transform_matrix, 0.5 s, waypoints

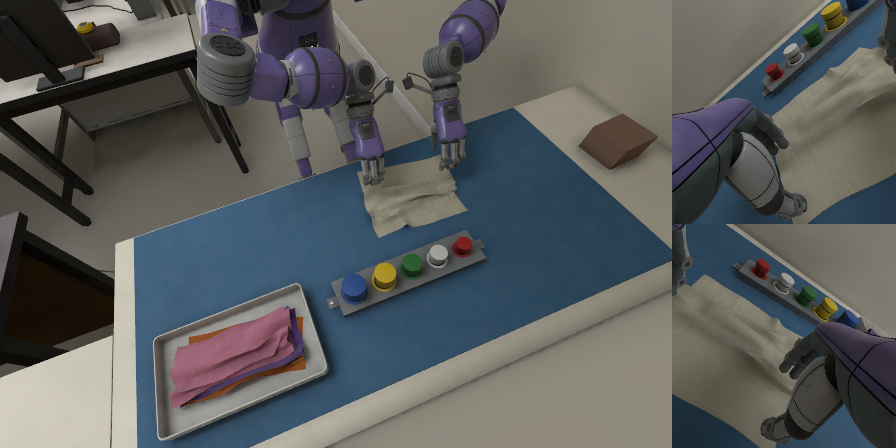R 446 25 51, 0 -1 -100, 99 -15 1, 57, tips 15 11 124, 21 83 125, 4 83 125, -13 84 121. L 475 200 52, 2 0 -100, -99 15 -2, 58, tips 15 -11 124, 21 -83 125, 4 -84 125, -12 -84 121. Base. Camera 955 -207 674, -53 12 -84, 35 93 -9
right matrix: 0.153 0.988 0.004 0.446 0.988 -0.153 -0.006 0.025 -0.005 0.005 -1.000 0.051; gripper: 0.057; thumb: 0.015 0.011 0.124; index: 0.021 0.083 0.125; middle: 0.004 0.083 0.125; ring: -0.013 0.084 0.121
left matrix: -0.153 -0.988 0.017 0.475 -0.988 0.153 0.002 0.200 -0.005 -0.016 -1.000 0.052; gripper: 0.058; thumb: 0.015 -0.011 0.124; index: 0.021 -0.083 0.125; middle: 0.004 -0.084 0.125; ring: -0.012 -0.084 0.121
base: 0.000 0.000 0.000

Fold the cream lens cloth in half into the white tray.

right matrix: 0.153 0.988 0.004 0.446 0.988 -0.153 -0.006 0.025 -0.005 0.005 -1.000 0.025; gripper: 0.058; thumb: 0.015 0.010 0.124; index: 0.022 0.083 0.125; middle: 0.004 0.084 0.125; ring: -0.013 0.083 0.121
left matrix: -0.153 -0.988 0.016 0.478 -0.988 0.153 0.002 0.201 -0.004 -0.016 -1.000 0.026; thumb: 0.015 -0.010 0.124; ring: -0.012 -0.085 0.121
